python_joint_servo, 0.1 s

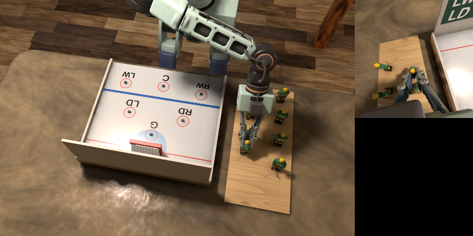R joints 20 64 78 109 -101 67 89, 566 265 77, 51 5 -86, 9 -100 0, 13. Torso joints 408. Camera 970 152 992, -43 -12 -90, -21 98 -3
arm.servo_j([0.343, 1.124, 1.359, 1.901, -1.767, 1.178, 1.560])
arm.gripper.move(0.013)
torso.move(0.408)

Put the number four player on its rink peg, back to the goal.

arm.servo_j([0.414, 1.089, 1.426, 1.915, -1.705, 1.147, 1.417])
arm.gripper.move(0.000)
